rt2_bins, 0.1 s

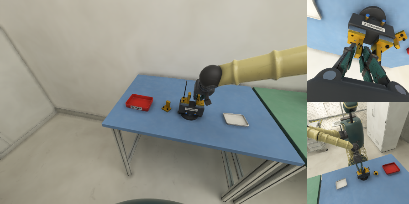R 712 -185 154, 61 -9 -79, 14 99 0, 22. Base. Camera 136 8 550, 77 8 -63, 10 -99 0

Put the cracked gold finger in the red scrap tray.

0 128 128 128 128 128 128 255 128 128 128
